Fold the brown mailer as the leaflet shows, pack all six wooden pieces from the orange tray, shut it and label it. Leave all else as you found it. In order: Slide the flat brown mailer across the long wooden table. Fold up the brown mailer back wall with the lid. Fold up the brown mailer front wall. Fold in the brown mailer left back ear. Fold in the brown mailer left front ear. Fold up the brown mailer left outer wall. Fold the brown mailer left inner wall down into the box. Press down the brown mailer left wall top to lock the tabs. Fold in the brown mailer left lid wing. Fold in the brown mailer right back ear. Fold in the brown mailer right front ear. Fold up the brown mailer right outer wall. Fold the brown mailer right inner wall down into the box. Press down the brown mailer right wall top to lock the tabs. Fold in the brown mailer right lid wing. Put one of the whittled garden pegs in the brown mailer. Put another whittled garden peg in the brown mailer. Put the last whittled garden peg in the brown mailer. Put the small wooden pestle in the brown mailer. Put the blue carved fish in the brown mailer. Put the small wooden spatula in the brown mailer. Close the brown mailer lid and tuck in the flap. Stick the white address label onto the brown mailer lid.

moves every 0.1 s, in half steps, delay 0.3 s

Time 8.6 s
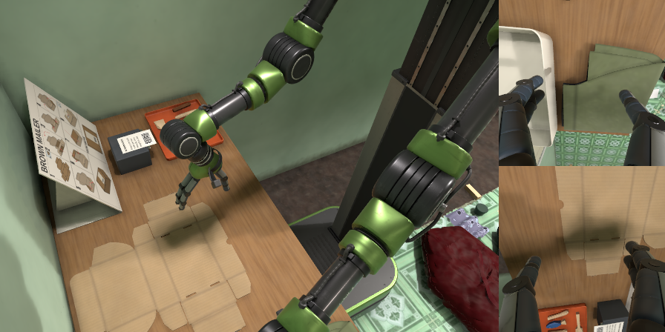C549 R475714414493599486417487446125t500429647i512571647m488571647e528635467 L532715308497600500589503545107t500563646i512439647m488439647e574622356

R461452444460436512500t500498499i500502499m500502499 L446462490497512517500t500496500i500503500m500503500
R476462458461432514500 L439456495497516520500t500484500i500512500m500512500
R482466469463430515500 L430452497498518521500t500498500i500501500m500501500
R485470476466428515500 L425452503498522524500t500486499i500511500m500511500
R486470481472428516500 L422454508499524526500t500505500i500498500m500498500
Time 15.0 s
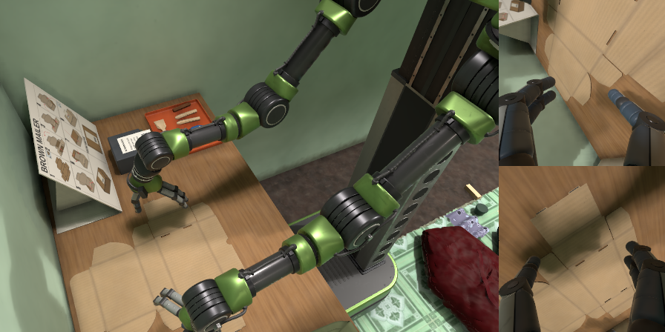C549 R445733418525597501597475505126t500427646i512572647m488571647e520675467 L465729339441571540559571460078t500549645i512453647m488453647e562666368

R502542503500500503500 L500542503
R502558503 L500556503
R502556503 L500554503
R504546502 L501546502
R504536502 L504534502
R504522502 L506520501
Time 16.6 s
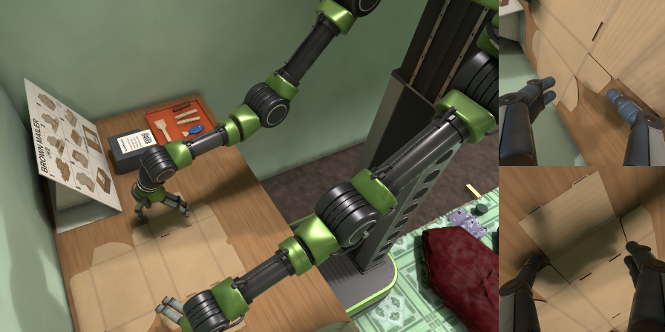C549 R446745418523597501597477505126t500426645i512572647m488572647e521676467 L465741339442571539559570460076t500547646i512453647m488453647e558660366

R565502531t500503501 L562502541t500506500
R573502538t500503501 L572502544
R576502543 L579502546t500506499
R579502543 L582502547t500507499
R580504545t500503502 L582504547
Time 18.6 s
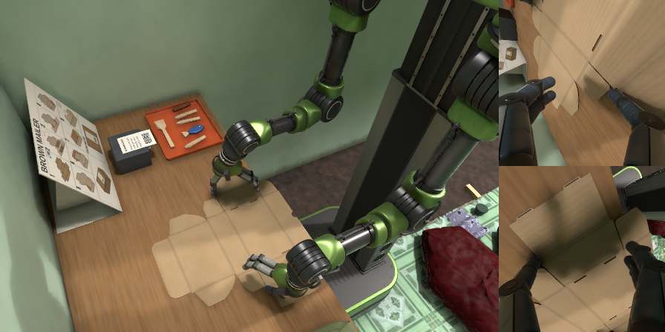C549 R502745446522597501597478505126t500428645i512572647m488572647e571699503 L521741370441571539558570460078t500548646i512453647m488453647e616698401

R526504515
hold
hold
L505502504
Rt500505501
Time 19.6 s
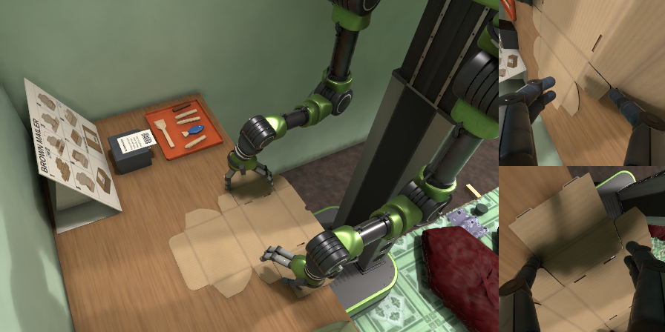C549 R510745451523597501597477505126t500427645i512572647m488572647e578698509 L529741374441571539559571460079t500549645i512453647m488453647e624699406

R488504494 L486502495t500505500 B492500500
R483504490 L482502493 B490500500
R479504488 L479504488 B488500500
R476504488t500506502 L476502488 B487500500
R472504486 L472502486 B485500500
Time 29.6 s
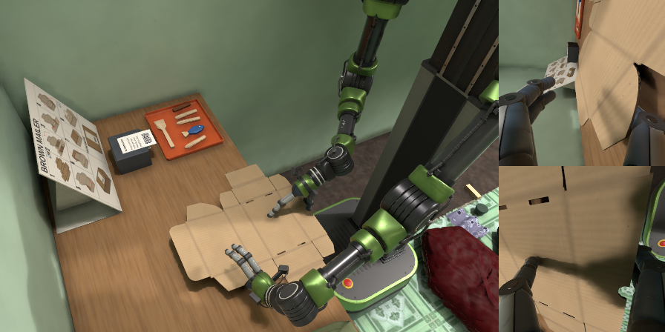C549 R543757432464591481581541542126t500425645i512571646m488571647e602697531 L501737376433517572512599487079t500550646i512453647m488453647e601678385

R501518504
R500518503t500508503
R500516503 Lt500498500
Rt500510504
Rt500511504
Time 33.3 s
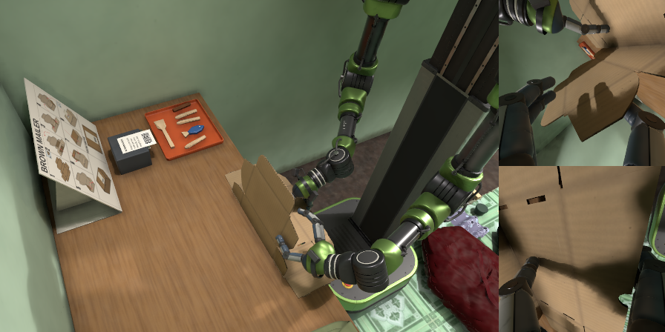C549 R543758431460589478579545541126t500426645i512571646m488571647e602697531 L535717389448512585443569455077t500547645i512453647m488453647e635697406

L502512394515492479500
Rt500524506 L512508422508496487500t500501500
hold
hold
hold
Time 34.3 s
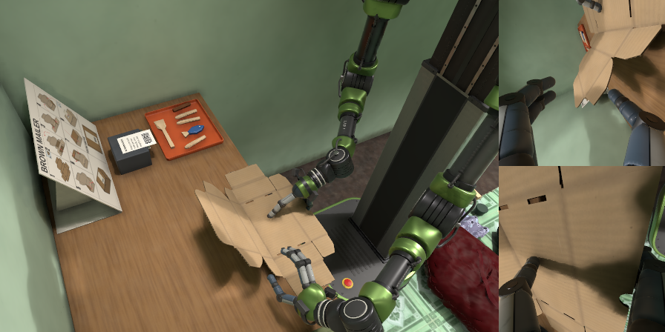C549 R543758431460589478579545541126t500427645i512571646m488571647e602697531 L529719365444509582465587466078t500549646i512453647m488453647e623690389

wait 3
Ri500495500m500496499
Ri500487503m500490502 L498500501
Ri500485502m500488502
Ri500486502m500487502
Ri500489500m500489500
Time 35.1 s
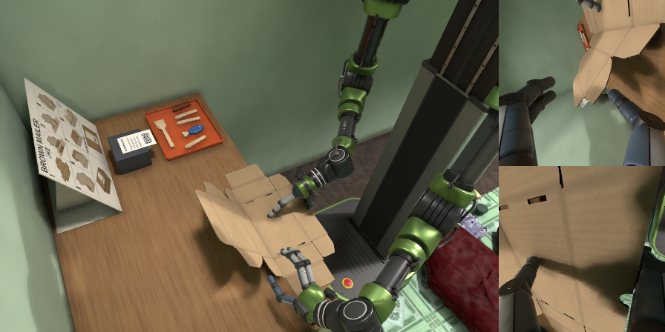C549 R543758431460589478579545541124t500427645i512568646m488568647e602697531 L529719364444509582465587466078t500549646i512453647m488453647e623690389

Ri500490499m500490499
Ri500490499m500490499
Ri500490498m500490498
Ri500490498m500489498
Ri500491498m500490498
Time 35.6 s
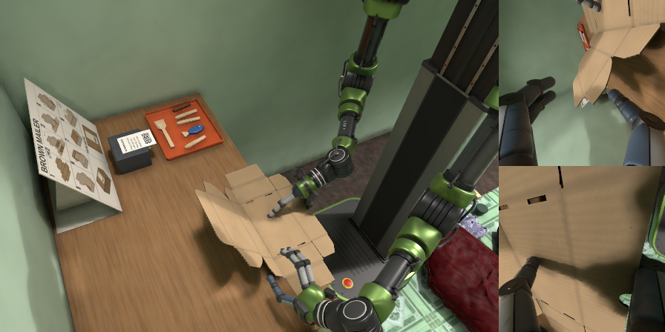C549 R543758431460589478579545541106t500427645i512549648m488551648e602697531 L529719364444509582465587466078t500549646i512453647m488453647e623689389

Ri500494498m500491497
hold
hold
hold
R505514506513500468500 L498516494497498485500t500492500i500508500m500508500
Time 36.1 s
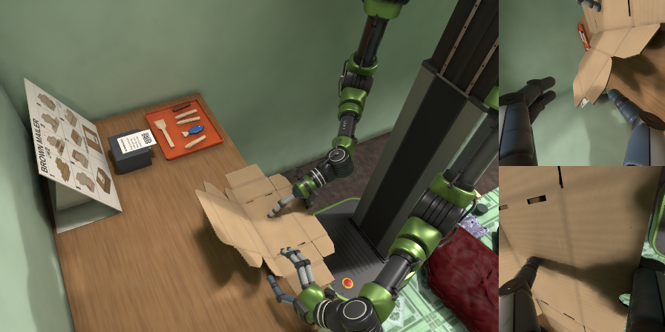C549 R543758431460589478579545541094t500427645i512538645m488537644e602697531 L529719364444509582465587466078t500549646i512453647m488453647e623690389

R506502508516500448500 L496532488493496470500t500488500i500511500m500511500
R505492506519498431500 L494544485489496458500t500488500i500511500m500511500
R503488508520498426500 L493548483487496452500t500488500i500512500m500512500
R501486504520498423500i500509503m500509503 L491550484487496452500t500488500i500512500m500512500
R498486504522498422500 L493550483486496451500t500488500i500513500m500513500
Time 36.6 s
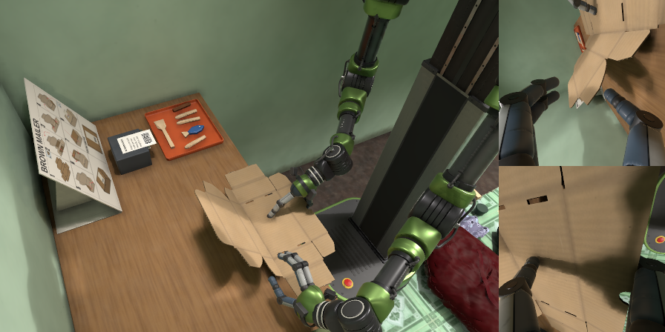C549 R543755431475595481585531542093t500427645i512537644m488536643e603698529 L529723363444518581476590463059t500539646i512462647m488462647e621689388

R496486505522496419500i500510502m500509502 L491550484486496451500t500488500i500513500m500513500
R495488504522496419500i500509501m500507502 L491550484486496451500t500488500i500513500m500513500
R492490503523496416500i500505501m500503503 L490552483487496452500t500497499i500504499m500504499
R492494503522496419500i500498500m500496502 L491550484487498455500t500486495i500512496m500512496
R498504504521496435500 L493536488491498467500t500496499i500503499m500503499
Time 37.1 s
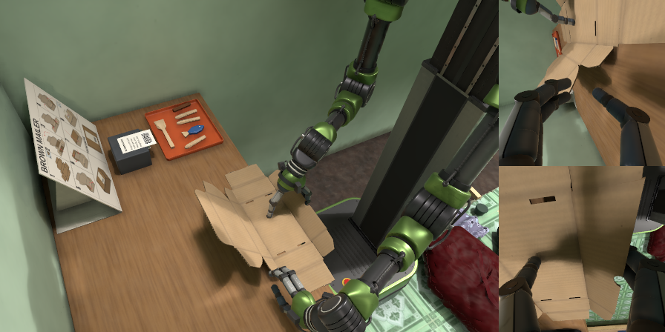C549 R542747431515598488590492544105t500429646i512550647m488550647e598699517 L527733360452543576507589454024t500521646i512480647m488480647e614684385

R506516505517496453500 Lt500488496i500510497m500510497
Lt500503503i500499502m500499502
L503500500498500497500t500497499i500503499m500503499
Lt500488494i500510496m500510496
Lt500498500i500502500m500502500
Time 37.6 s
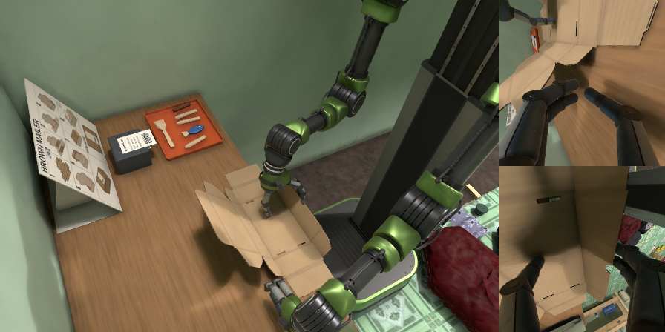C549 R539742430541591492583466543100t500433647i512550647m488551648e588697506 L526740357462557573526582450003t500510643i512490645m488490645e607680382

Lt500495499i500504499m500504499
Ri500482500m500484499 Lt500509505i500493503m500493503
Ri500480499m500480499
Rm500482499
Ri500489499
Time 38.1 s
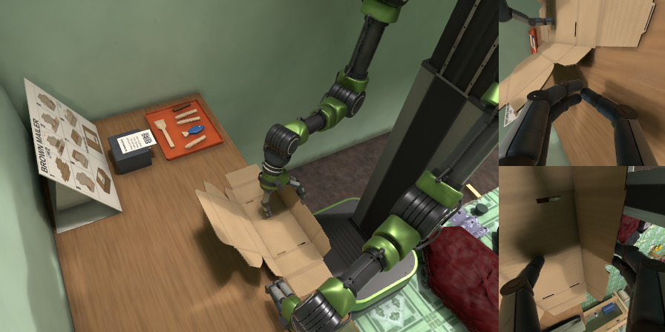C549 R539742431542591493583465543098t500433647i512547647m488549648e588697506 L526740357462558572527582449000t500507643i512493644m488493644e607680382

R520532510
Lt500501500
hold
hold
hold
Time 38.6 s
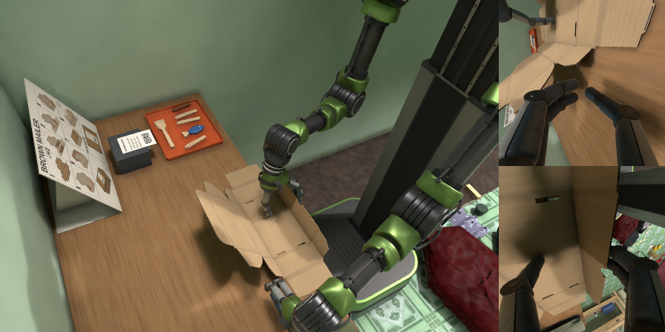C549 R539742431542590493583465543085t500433647i512533647m488537648e588697506 L526740357462557572526582449009t500514645i512488646m488488646e607680382

hold
Ri500485500m500484498
Rm500483497
Ri500486499
Rm500489498
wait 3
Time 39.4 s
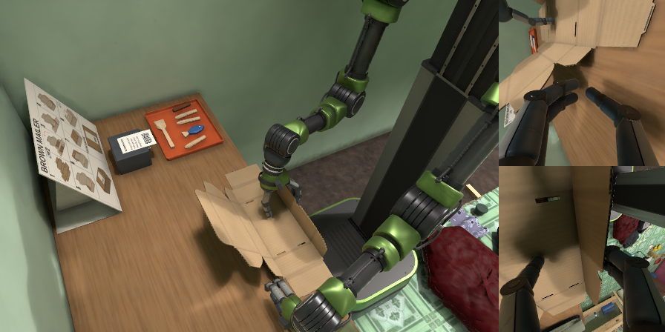C549 R539742431542590493583465543075t500433647i512523648m488527647e588697506 L526740357462557572526582449009t500514645i512488646m488488646e607680382

hold
hold
R520530510
hold
hold
R520528510
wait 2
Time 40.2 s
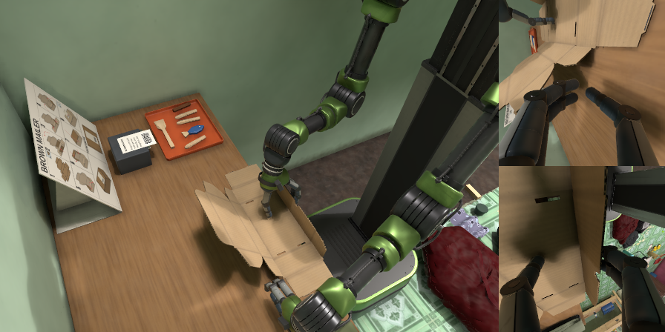C549 R539742431543590493583464543072t500433647i512521647m488524646e588697506 L526740357462557572526582449009t500514645i512488646m488488646e607680382

hold
L490514527
L482528553
L493534572
L517528574
L543514572
L559504573
L557496580
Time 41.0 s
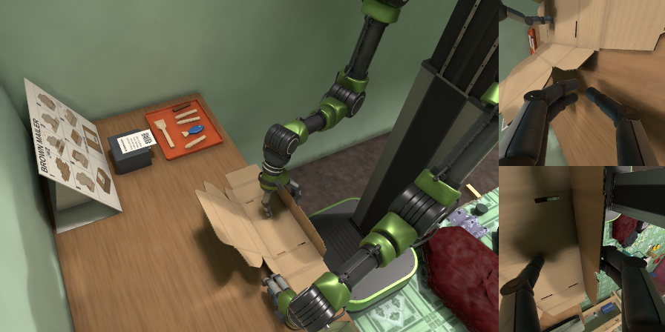C549 R539742431543590493583464543072t500433647i512521647m488524646e587697505 L525744365462558573526582449009t500514645i512488646m488488646e609683387

L543492588i500499501
L517492584
L499494576
L482496563
L476498555
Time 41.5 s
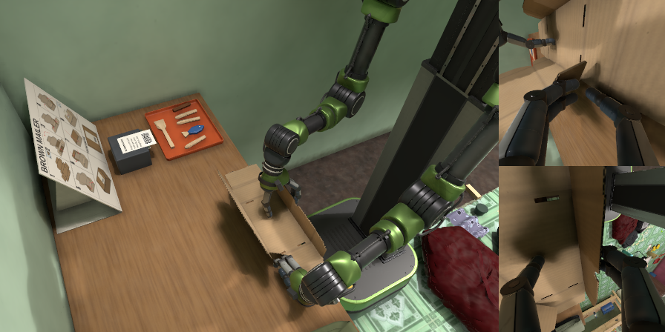C549 R539742431543590493583464543072t500433647i512521647m488524646e587697505 L535745380462558572527582449009t500514645i512488646m488488646e622692400

L480498544
L496500535m500497502
L536502518m500496502
L572506499
L597506470
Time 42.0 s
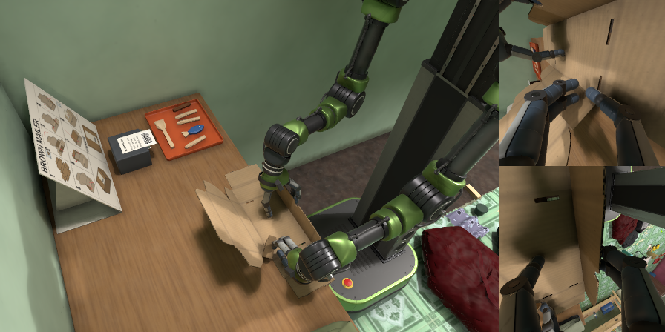C549 R539742431543590493582464543072t500433647i512521647m488524646e587697505 L532744392462558572527582449009t500514645i512487647m488489646e623694404

L602504442
L594500416m500501500
L592498405
L601500431m500501499
L616502472
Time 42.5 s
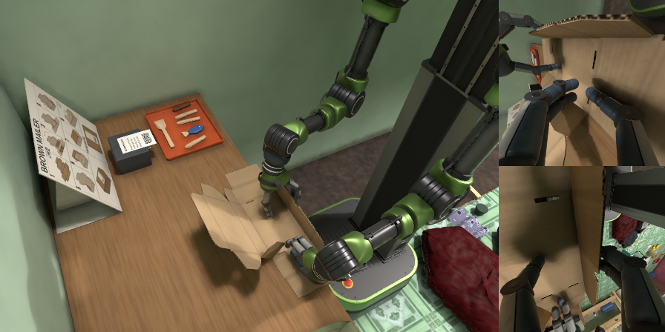C549 R540742431543590493582464543071t500434647i512521647m488523646e587697505 L546745388462557572526582449011t500514645i512487647m488486647e633696407

L627506518
L621504550
L586504573
L539502583
L486502565
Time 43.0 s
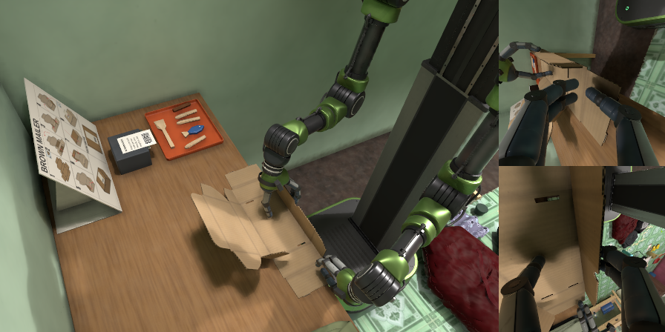C549 R539742431543590493582464543071t500434647i512521647m488523646e587697505 L568745379462557572526582449010t500514645i512487647m488487646e644698414

L449500538
L422500505
L410500489
L404500491
L405500506
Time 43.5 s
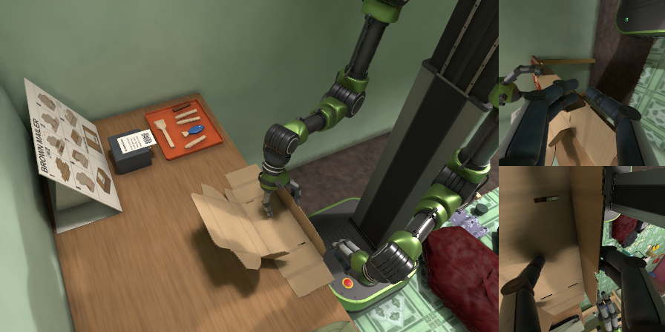C549 R540742431543590493582464544070t500434647i512520647m488523646e587697505 L572745391462558572526582449010t500514645i512487647m488487646e649699419

L416500525
L432498540m500500501
L452498550
R520528510 L468498554
L480500557
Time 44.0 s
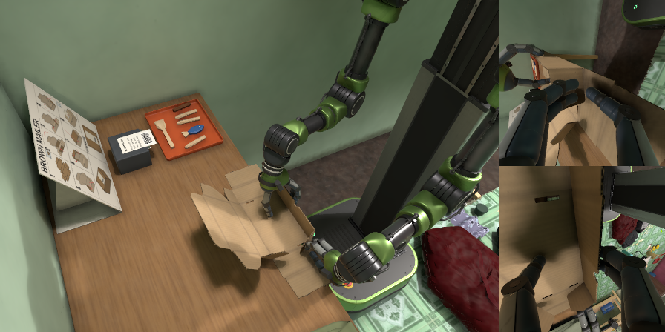C549 R539742431543590493582464543069t500435648i512520647m488523646e587697505 L554746392462557573526582449010t500514645i512487647m488488646e639698412

L490500557i500498500
L496500542
Li500498500
hold
Li500498501
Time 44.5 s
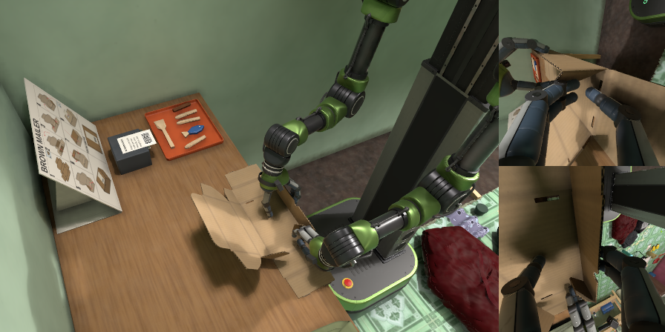C549 R539742431543590493582464543069t500435648i512520647m488523646e587697505 L548745403462558572527582449009t500514645i512488646m488487647e640698414

Li500498501
hold
L501498494503500500500t500508500i500489500m500492499
L501492482504500502500t500517500i500478500m500483500
L502488469505500504500t500524500i500468499m500476500
L504486462505500504500t500530500i500461496m500473500
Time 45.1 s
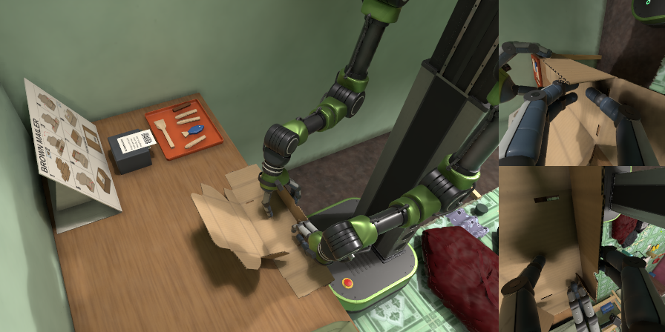C549 R540742431543590493582464544069t500435648i512520647m488523646e587697505 L548745405462557572526582449010t500514645i512487647m488487647e640698414

L510486460508500504500t500536499i500461494m500475500
L516490458510500503500t500537498i500485499
L524492458512498506500t500536497i500502502
L530494460515496507500t500536495i500511503m500497499
L535496464516494508500t500535494i500508502
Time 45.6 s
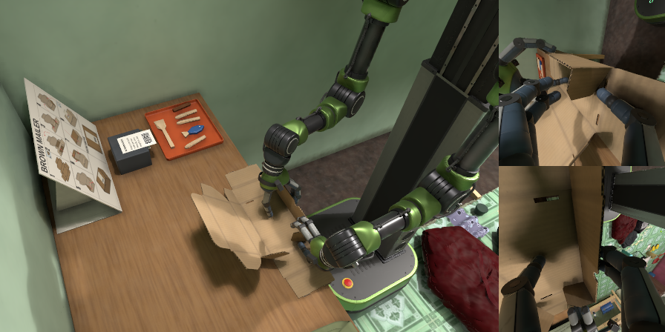C549 R540742431544590493582464544069t500435648i512520647m488523646e587697505 L548742399461553575524585453072t500536645i512440644m488454647e638698412

L541498468516492508500t500534493
L544500472517490510500t500533493
L545502477519490509500t500531493
L547504483520488510500t500530493
L548504487520486510500
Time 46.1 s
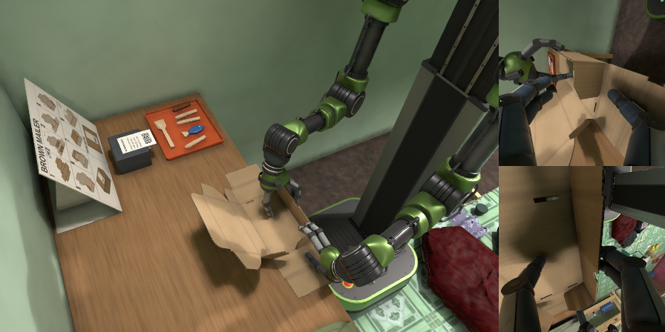C549 R540742431544590493582464544069t500435648i512520647m488523646e587697505 L553738392455543579520590462085t500550645i512448646m488449646e640698411

L548506492519486509500t500527493
L549506499519484509500t500525493
L546510506519484509500
L543514511519484509500t500522493
L539518516519484509500t500521494
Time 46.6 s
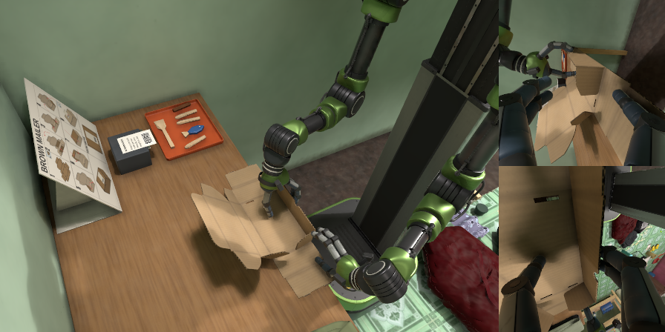C549 R540742431544590493582464544069t500435648i512520647m488523646e587697505 L561736388445529579514596475091t500556645i512448646m488449646e645698414

L534524519518484507500t500520494
L527528523518484507500t500519495
L519538526515486504500t500518495
L504530519509488506500t500491502
L496532515506490505500t500481505
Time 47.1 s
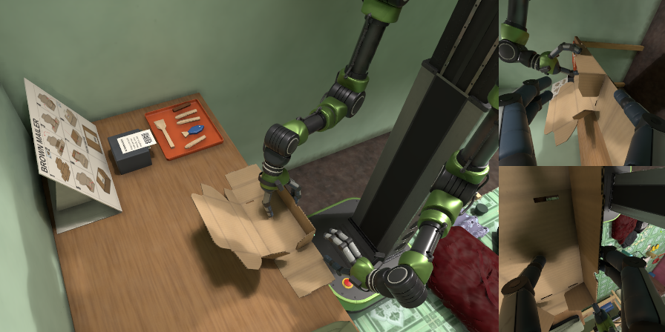C549 R540742431543590493582463544069t500435648i512520647m488523646e587697505 L568737390435516575509599487098t500563644i512448646m488449646e651699422

L487528509505490504500t500481504
L477516499502490503500t500488502
L470504490500488500500
L465496483500488500500
L471486484500490500500
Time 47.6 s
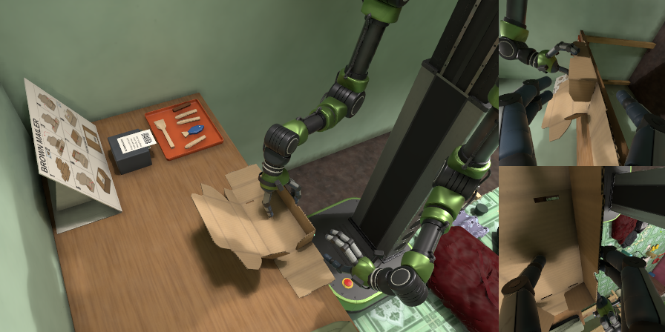C549 R540742431544590493582463544069t500435648i512520647m488523646e587697505 L568744393429508570506600494091t500556645i512448646m488449646e653699424

L482476489500494500500
L492466493
L497460500
L495458504500502500500
L491456504500506500500
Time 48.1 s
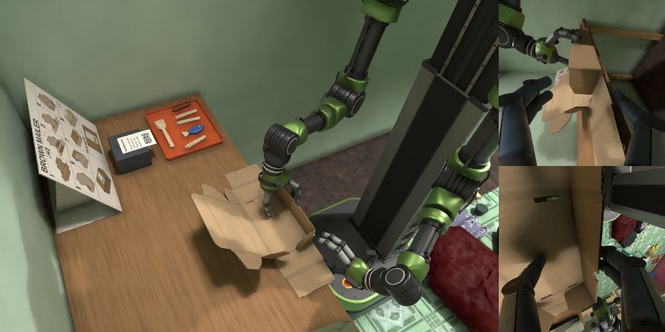C549 R540742431544590493582463544069t500436648i512520647m488523646e587697505 L563741390425508565506600495087t500553645i512448646m488449646e652699423

L478456501502510503500t500497501
L462458498509514508500t500496501
L444466494512518513500t500495501
L430478492516522515500t500494501
L423488490515528514500t500494501
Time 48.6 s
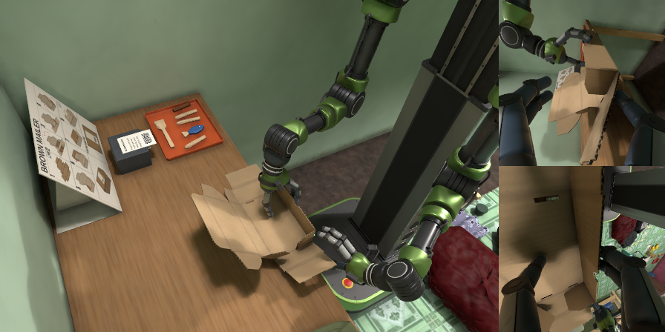C549 R540742431544590493582463544069t500436648i512520647m488523646e587697505 L561733391427508568506600495091t500556645i512448646m488449646e651699421

L420498489513536511500
L432500493509534508500
L455502496t500497500
hold
Lt500499500
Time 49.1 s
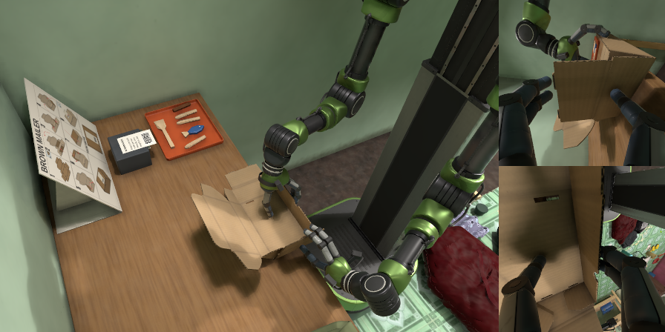C549 R540742431543590493582463544069t500436648i512520647m488523646e587697505 L547729389440495580497600505086t500551646i512448646m488449646e635696404

Lt500501500
hold
L499500506500502503500t500502500
L498504504495504514500
L495506504487508527500t500502500
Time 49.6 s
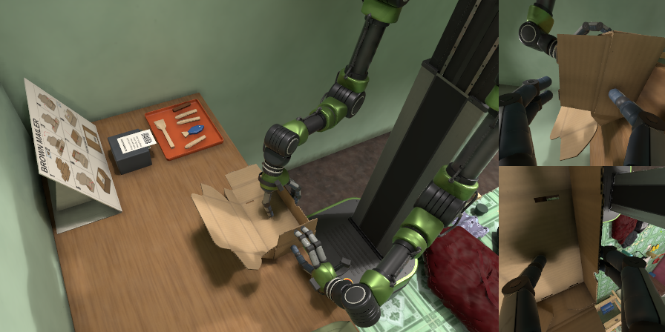C549 R540742431543590493582463543068t500436648i512520647m488523646e587697505 L544730388446493584496600506084t500550646i512448646m488449646e632695401

L494510502483510537500t500503500
L494510502479510543500t500503500
L494510502479512543500t500503500
L495510504479510543500t500503500
L494510502476510542500t500503500
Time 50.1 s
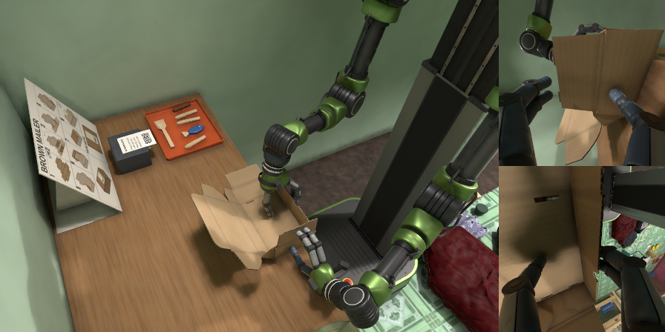C549 R540742431544590493582463544068t500436648i512520647m488523646e587697505 L543730388452492587483599500085t500551645i512448646m488449646e630695399

L494510502475510541500t500503500
L492510503472510540500
L495510504472508540500
L495510504472508540500
L494510502473508537500
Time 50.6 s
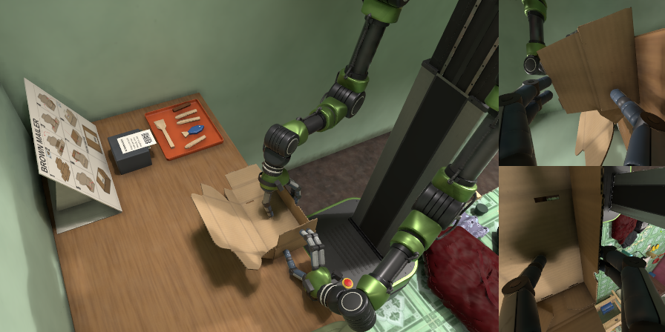C549 R540742431544590493582463543068t500436648i512520647m488523646e587697505 L543732388461494592456589487087t500553645i512448646m488449646e629694398

L483508497477504529500
L471506491481500519500
L461506487487496509500t500501501
L455506483492494503500
L456506480493494500500
